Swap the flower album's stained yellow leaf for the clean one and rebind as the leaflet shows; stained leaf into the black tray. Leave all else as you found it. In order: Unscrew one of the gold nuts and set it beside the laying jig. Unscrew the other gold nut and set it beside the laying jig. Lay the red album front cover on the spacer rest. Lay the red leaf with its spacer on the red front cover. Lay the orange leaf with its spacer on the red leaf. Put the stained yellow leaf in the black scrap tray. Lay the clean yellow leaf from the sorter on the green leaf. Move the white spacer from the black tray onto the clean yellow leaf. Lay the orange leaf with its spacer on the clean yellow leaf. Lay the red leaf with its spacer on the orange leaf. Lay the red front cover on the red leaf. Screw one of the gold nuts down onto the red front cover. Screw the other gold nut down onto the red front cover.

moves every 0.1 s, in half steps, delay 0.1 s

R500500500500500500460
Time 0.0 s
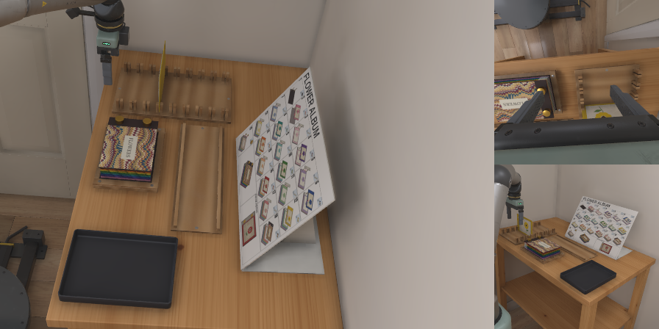C546 R447735552500600500499500600110e390663482

R501504496500512500460
R503508489500530500460
R507514479500556500460
R512522466500586500469
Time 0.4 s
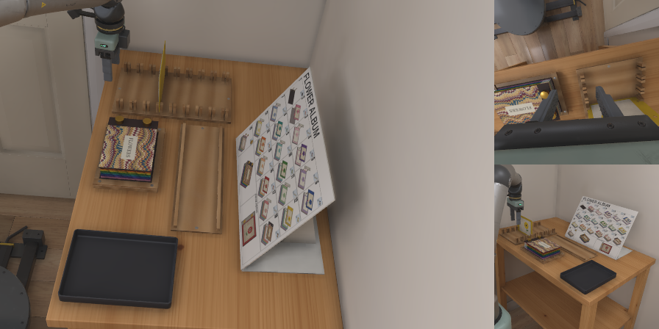C546 R447737550500600500515500599048e390662482

R513526459500606500500
R513526459500612500500
R513528459500612500500
R515528458500612500500
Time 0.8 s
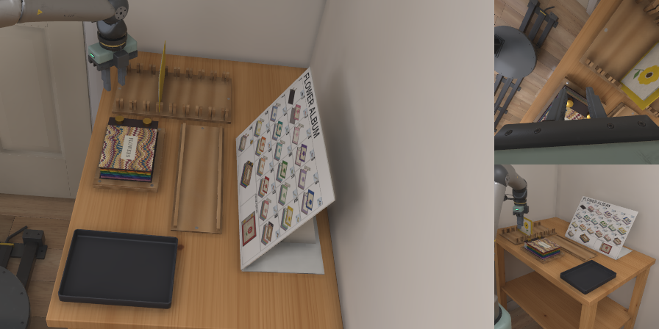C546 R450742541500600500581500559031e387661481

R515528458500612500500
R515528458500614500500
R513530462500612500500
R512534463500610500500
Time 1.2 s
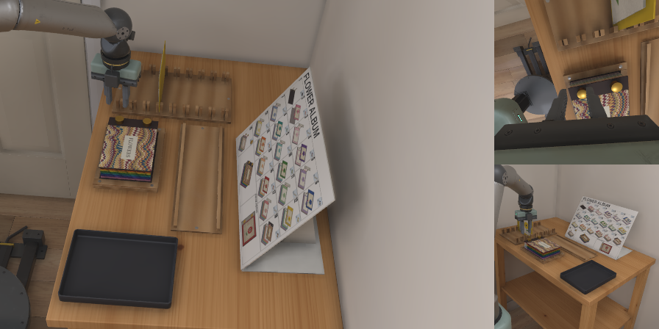C546 R453749532500600500597500477031e385660481

R507532476500590500500
R503524489499558499500
R500522497500536500500
R500522500500530500500e488506534
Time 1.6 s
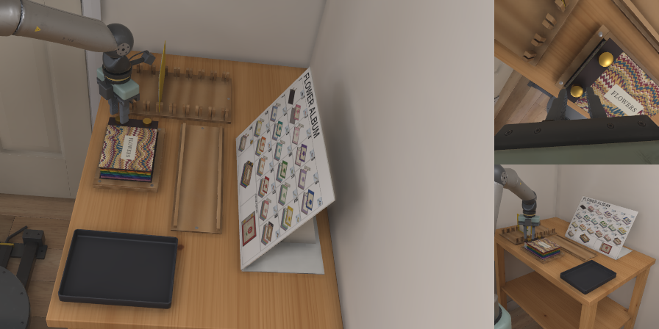C546 R454756528500600500566500425031e385660482

R500514500500522500500e480506542
R499504504e488502523
hold
hold
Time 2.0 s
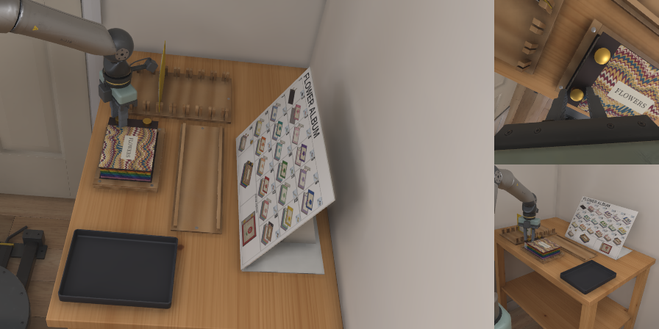C546 R455757528500600500559500419031e383661488

R500500500500500500469
hold
hold
hold
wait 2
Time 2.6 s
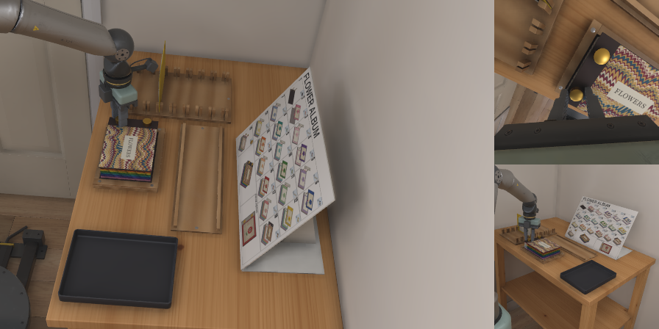C546 R455757528500600500559500419021e383661488

hold
R500500500500470500500
R500500500499424499500
R500500500499396499500
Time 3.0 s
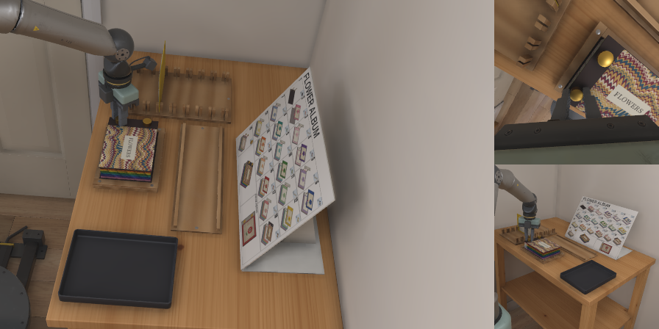C546 R455757528500600500572500430021e383661487

R500500500500388500500
R500500500500388500500
R500500500500388500500
R500500500500388500500
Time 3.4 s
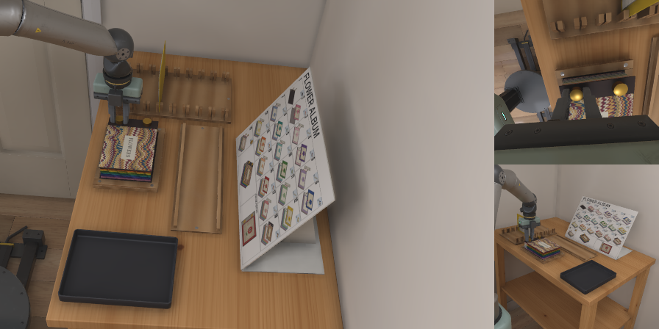C546 R455757528500600500600500507021e385661485

R500500500500388500500
R499500499500388500500
R499500499500388500500
R500500500500388500500
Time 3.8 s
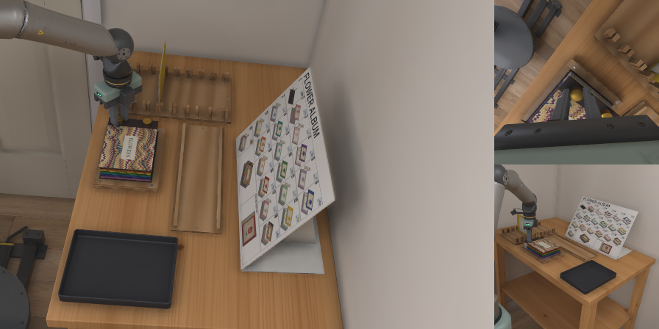C546 R455757528500600500560500580021e386661482

R500500500500388500500
R500500500500388500500
R500500500500388500500
R500500500500388500500
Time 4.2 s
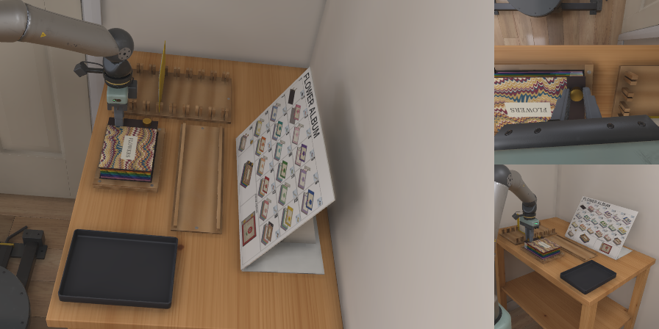C546 R455757528500600500469500595021e389661478

R500500500500388500500
R500500500500388500500
R500500500500388500500
R500500500500388500500
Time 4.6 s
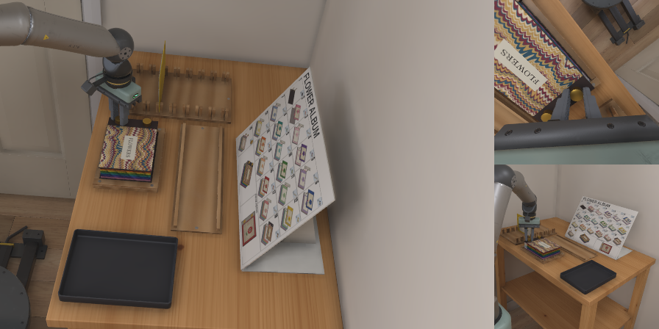C546 R455757528500600500408500539021e391661475

R500500500500388500500
R500500500500388500500
R500500500500388500500
R500500500500388500500
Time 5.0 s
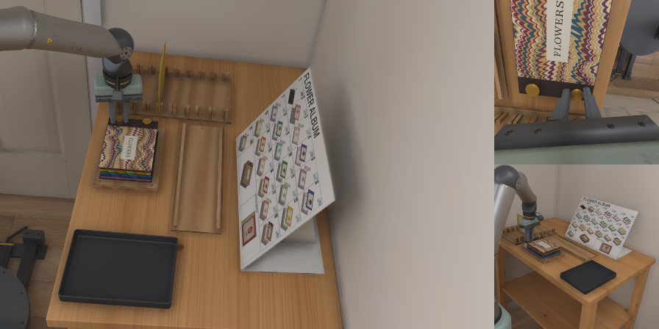C546 R455757528500600500406500466021e393662473

R500500500500388500500
R500500500500388500500
R500500500500388500500
R500500500500388500500
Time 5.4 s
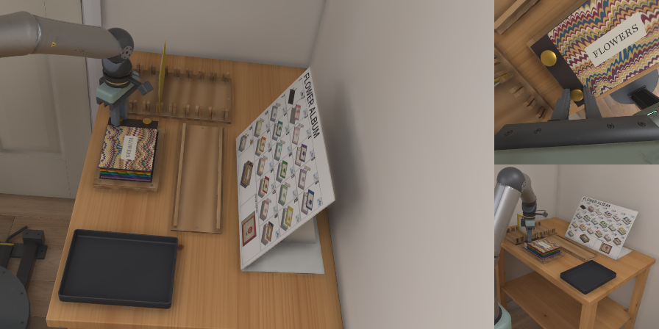C546 R455757528500600500474500404021e397663468

R500500500500388500500
R500500500500388500500
R500500500500390500500
R500500500500418500500
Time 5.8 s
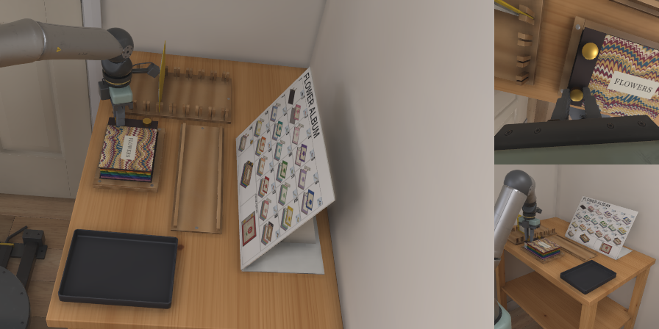C546 R455757528500600500555500416021e401665463

R500500500500462500500
hold
hold
R500500500500502500510
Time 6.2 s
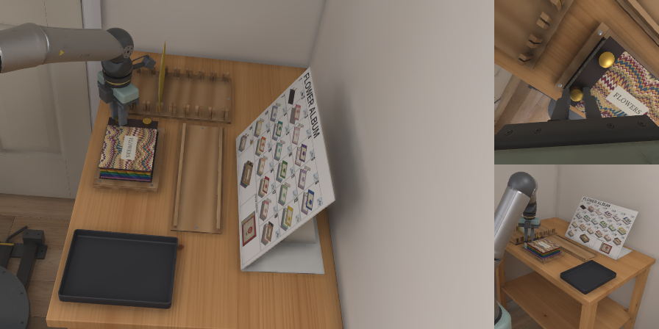C546 R455757528500600500568500427021e402666461

hold
hold
hold
R500500500500510500500
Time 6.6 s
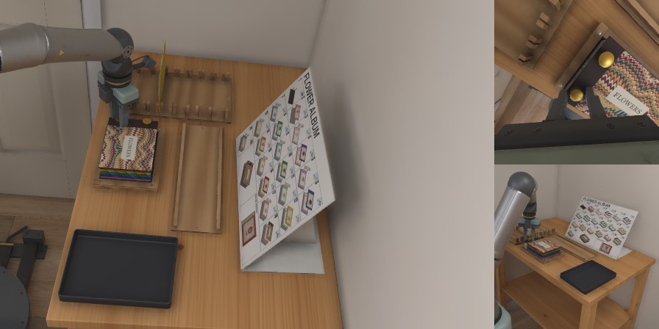C546 R455757528500600500568500426031e402666462

R500500500500552500500
R500500500500592500500
R500500500500608500500
R500500500500612500500
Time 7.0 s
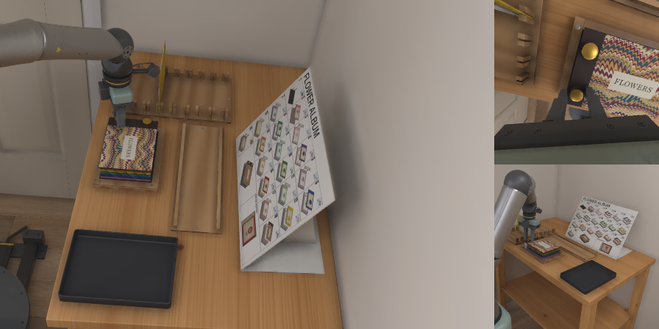C546 R455757528500600500516500401031e399664465

R501500501500612500500
R501498501500612500500
R500500500500612500500
R500500500500612500500
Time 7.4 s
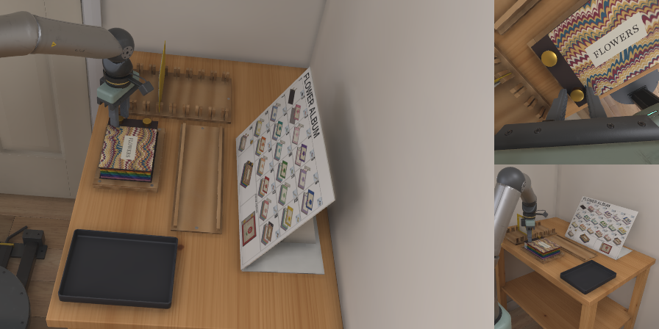C546 R455757528500600500444500417031e396663469

R500500500500612500500
R500500500500612500500
R500500500500612500500
R500500500500612500500
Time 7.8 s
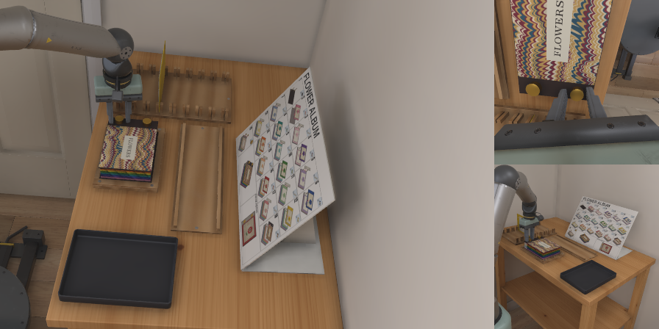C546 R455757528500600500401500487031e393662473

R500500500500610500500
R500500500500612500500
R501500499500612500500
R500500500500612500500
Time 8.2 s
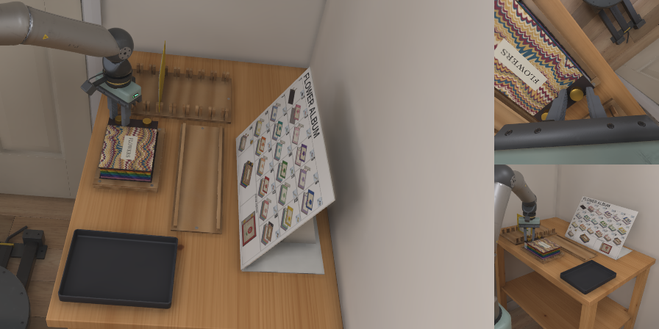C546 R455757528500600500425500566031e390661476

R500500500500612500500
R500500500500612500500
R500500500501612501500
R500500500501612501500
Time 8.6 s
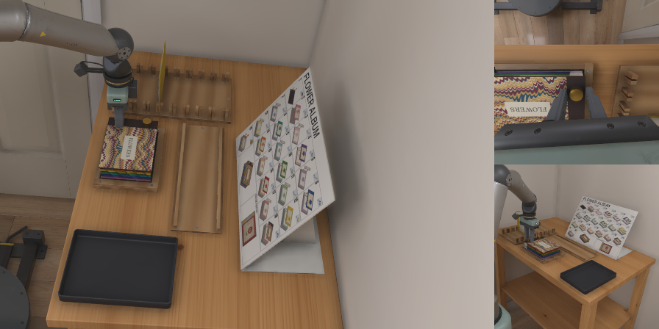C546 R455757528500600500501500600031e388661479

R499500499500612500500
R500500500500612500500
R500500500500612500500
R500500500500612500500
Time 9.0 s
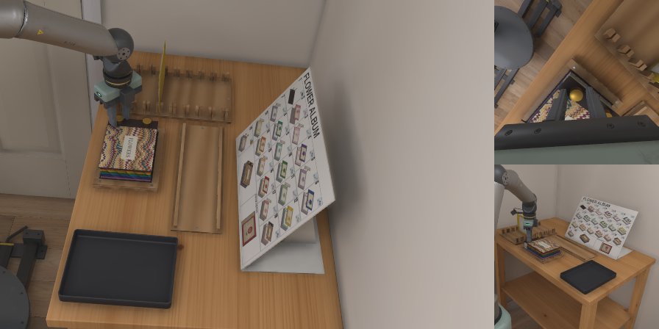C546 R455757528500600500576500565031e386661482

R500500500500612500500
R500500500500612500500
R500500500500612500500
R500500500500612500500
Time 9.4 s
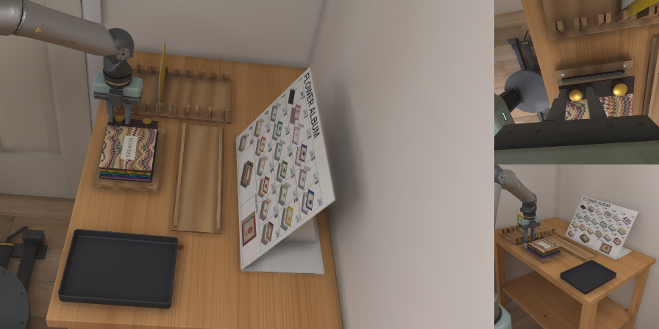C546 R455757528500600500597500475031e384661486

R500500500500612500500
R500500500500600500500
R500500500500560500500
R500500500
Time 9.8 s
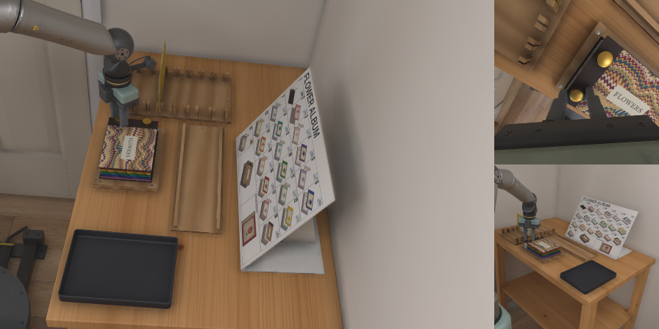C546 R455757528500600500561500421031e383661488

R500500500500502500500
hold
R500500500500500500469
hold
hold
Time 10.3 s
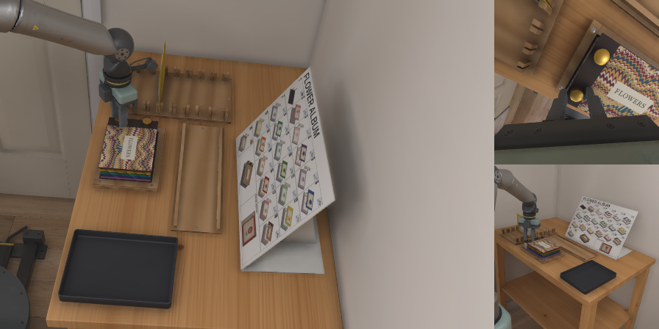C546 R455757528500600500558500419021e382661488

hold
R500500500500488500500
R500500500500448500500
R500500500500408500500
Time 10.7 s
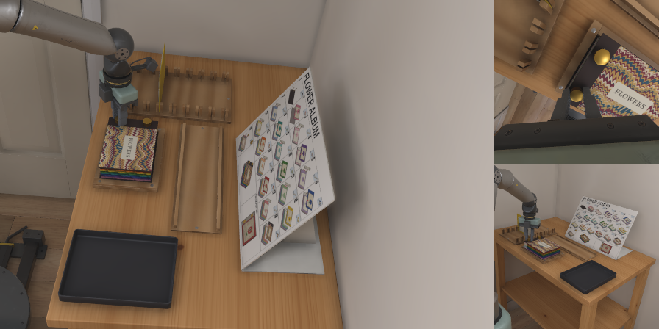C546 R455757528500600500561500421021e382661488

R500500500500392500500
R500500500500388500500
R501500499500388500500
R501500499500388500500
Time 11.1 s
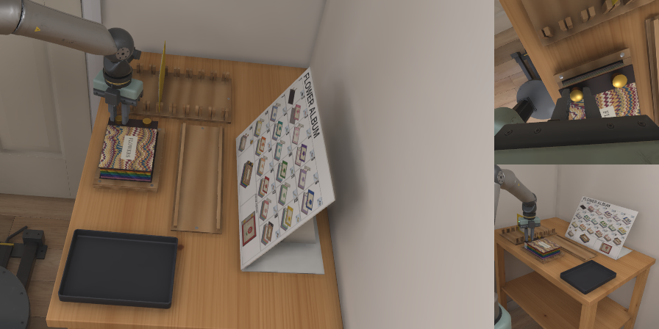C546 R455757528500600500599500486021e384661485

R501500499500388500500
R501500499500388500500
R501500499500388500500
R501500499500388500500
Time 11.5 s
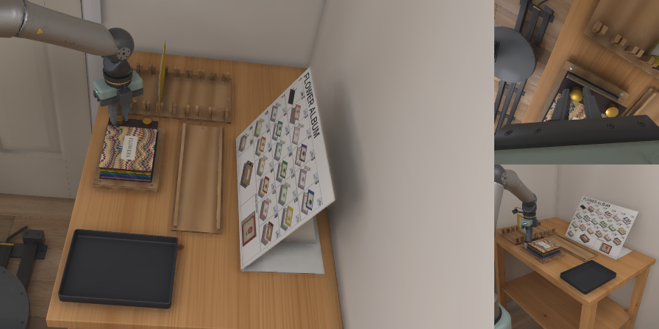C546 R455757528500600500576500565021e386661483

R500500500500388500500
R500500500500388500500
R500500500500388500500
R501500501500388500500
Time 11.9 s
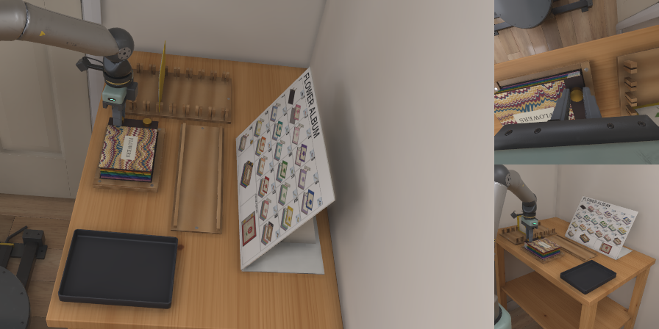C546 R455757528500600500501500600021e388661480

R501500501500388500500
R501500501500388500500
R500500500500388500500
R500500500500388500500
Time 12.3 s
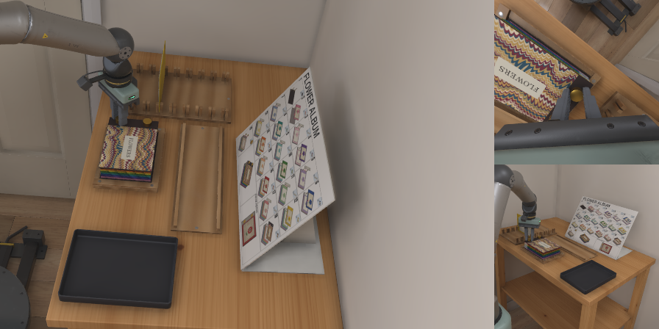C546 R455757528500600500419500558021e391661476

R500500500500388500500
R500500500500388500500
R499500501500388500500
R499500501500388500500
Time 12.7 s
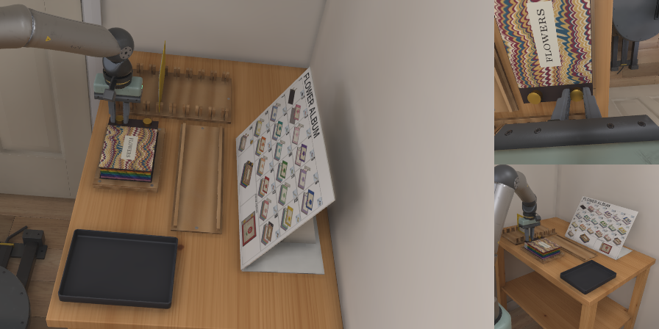C546 R455757528500600500403500477021e393662472

R499500501500388500500
R500500500500388500500
R500500500500388500500
R500500500500388500500
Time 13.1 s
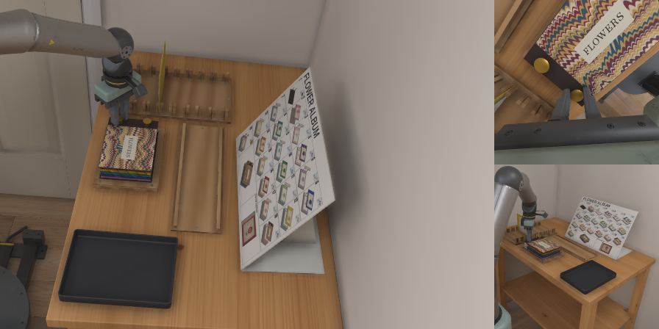C546 R455757528500600500444500417021e395663470

R499500499500388500500
R499500499500388500500
R500500500499388501500e526514472
R500500500500398500500
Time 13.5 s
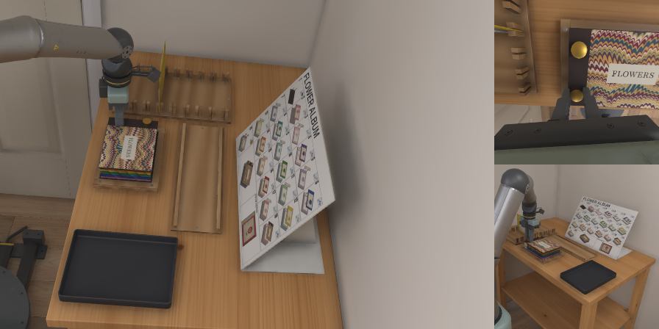C546 R455757528500600500536500407021e401665463

R500500500500440500500
hold
R500500500500498500500
hold
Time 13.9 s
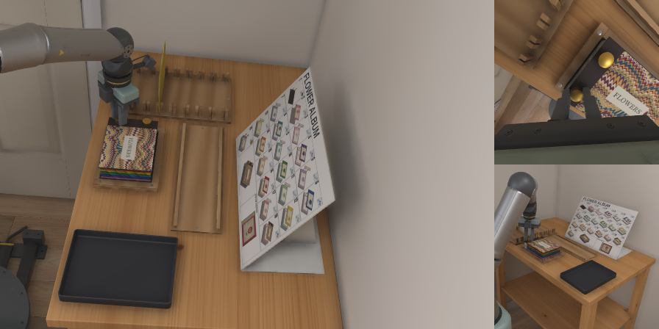C546 R455757528500600500568500427021e402666461

R500500500500500500510
hold
hold
hold
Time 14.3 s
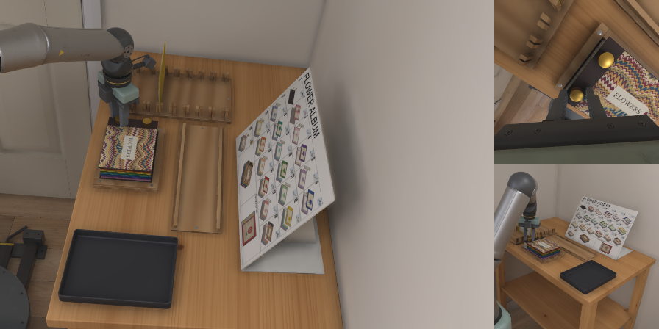C546 R455757528500600500568500427031e402666461

R500500500500512500500
R500500500500552500500
R500500500500592500500
R500500500500608500500
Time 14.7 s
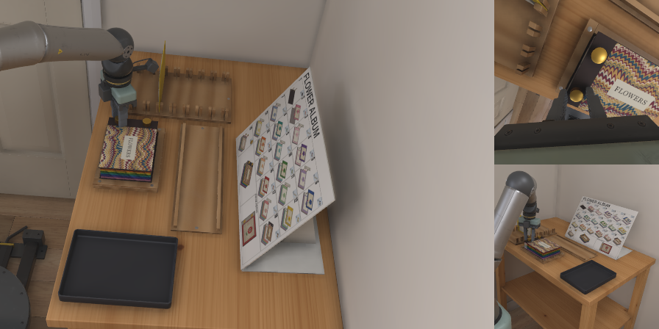C546 R455757528500600500546500411031e401665463

R500500500500612500500
R500500500500612500500
R500498500500612500500
R500500500500612500500
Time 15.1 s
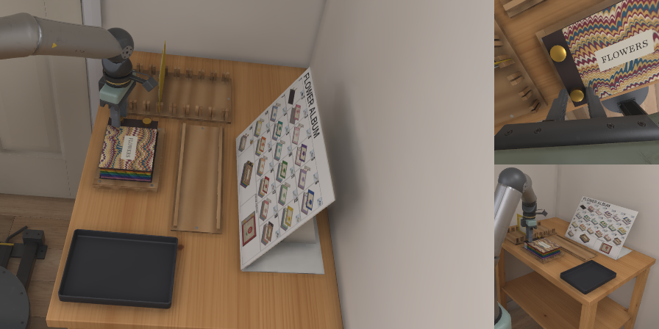C546 R455757528500600500463500407031e397663468

R500500500500612500500
R500500500500612500500
R500500500500612500500
R500500500500610500500
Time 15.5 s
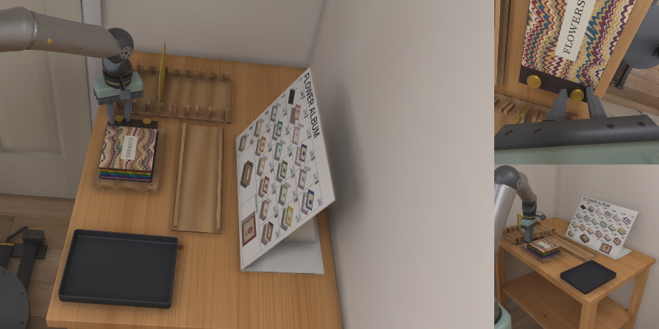C546 R455757528500600500406500467031e393662472

R500500500500612500500
R500500500500612500500
R500500500500612500500
R500500500500612500500
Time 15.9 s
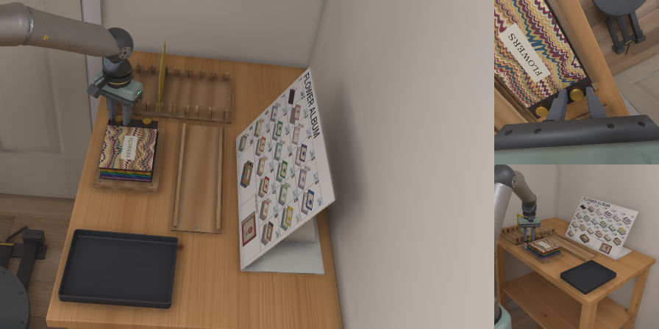C546 R455757528500600500413500549031e391661475

R500500500500612500500
R500500500501610501500
R500500500501612501500
R500500500500612500500
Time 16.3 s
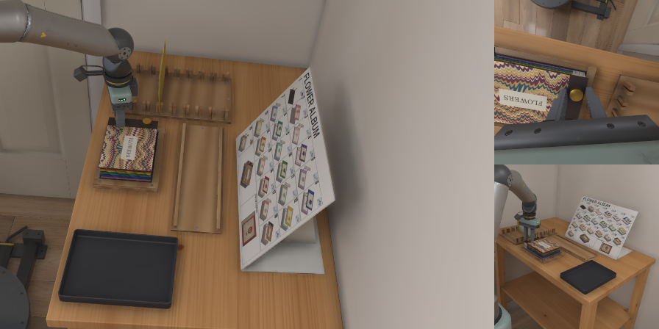C546 R455757528500600500479500598031e389661478

R500500500500612500500
R501500499500612500500
R500500500500612500500
R499500501500612500500
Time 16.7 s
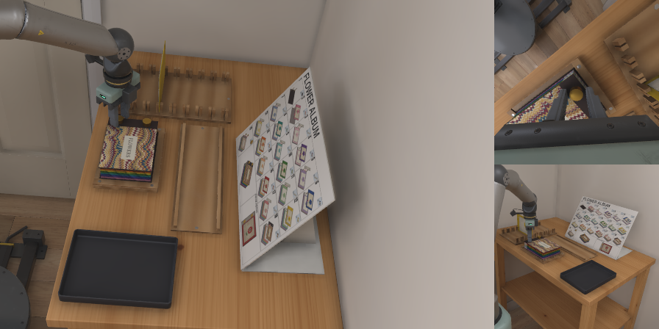C546 R455757528500600500560500580031e387661481

R500500500500612500500
R500500500500612500500
R500500500500612500500
R500500500500612500500
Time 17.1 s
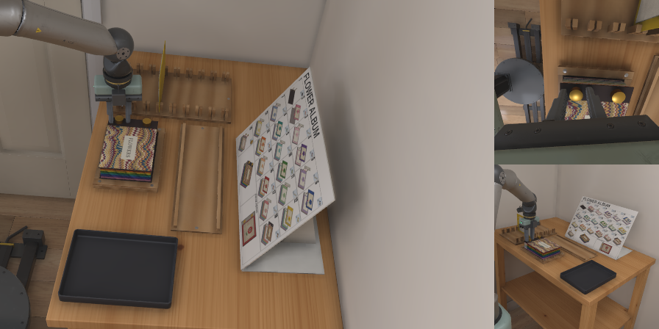C546 R455757528500600500600500507031e385661484

R500500500500610500500
R500500500500612500500
R500500500500602500500
R500500500500560500500
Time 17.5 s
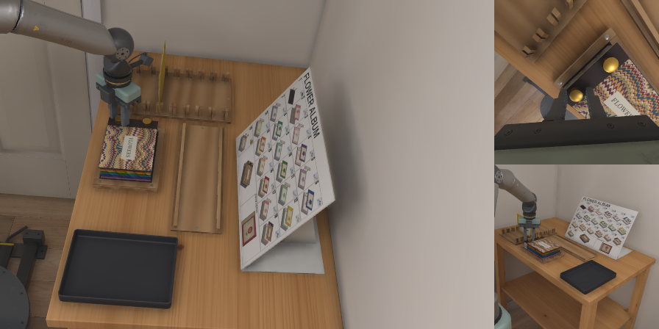C546 R455757528500600500572500430031e383661487

R500500500
R500500500500502500500
hold
R500500500500500500469
hold
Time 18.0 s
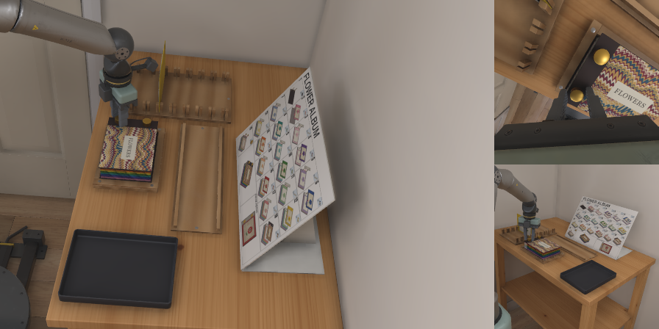C546 R455757528500600500559500419031e382661488

hold
hold
R500500500500488500500
R500500500500448500500
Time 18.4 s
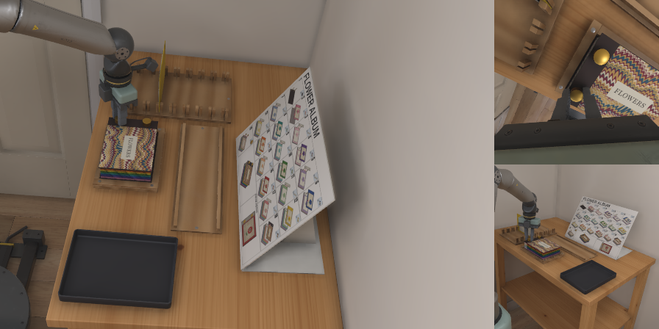C546 R455757528500600500559500420021e382661488

R500500500500408500500
R500500500500392500500
R501500499500388500500
R501500499500388500500
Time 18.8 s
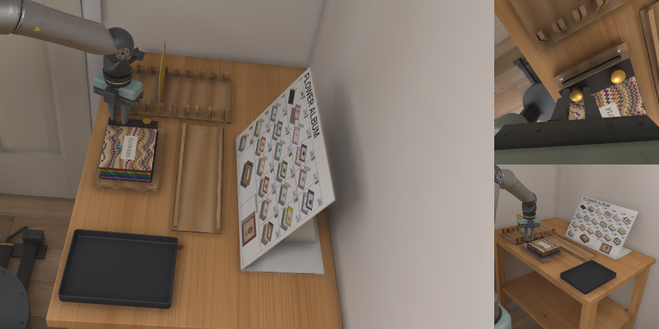C546 R455757528500600500599500486021e384661485

R501500499500388500500
R501500499500388500500
R501500499500388500500
R501500499500388500500
